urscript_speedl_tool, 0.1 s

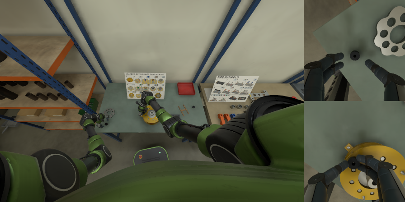R -81 919 395, 0 100 2, 62 -2 78, 16, tips 0 -21 143, 12 13 146, -12 13 145. L -455 956 302, -2 100 -4, 56 5 83, 48, tips 0 33 145, 12 -32 146, -12 -32 146. Base. Head -11 60. Camera 1828, 0 87 50, 100 0 0

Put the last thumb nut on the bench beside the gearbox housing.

speedl(in_tool([0.003, -0.003, 0.000, 0.02, 0.03, -2.19]), a=5) # right
rq_move(252) # right
set_thumb([0.000, 0.000, 0.000]) # right
set_index([0.000, 0.000, 0.000]) # right
set_middle([0.000, 0.000, 0.000]) # right
speedl(in_tool([0.000, 0.000, 0.000, 0.00, 0.00, 0.00]), a=5) # left
rq_move(157) # left
set_thumb([0.000, 0.000, 0.000]) # left
set_index([0.000, 0.000, 0.000]) # left
set_middle([0.000, 0.000, 0.000]) # left
set_base([0.000, 0.000, 0.00])
set_head([0.00, 0.00])
